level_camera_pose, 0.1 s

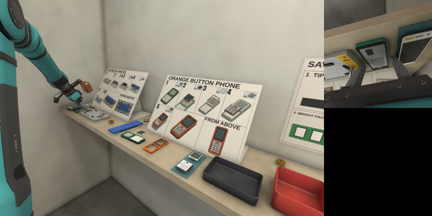R -490 298 929, 36 83 43, -77 0 64, 67. Camera 319, 2 28 96, 100 -5 0
R377574482536583543423500564067

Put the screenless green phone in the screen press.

R378575483536583543423500564067
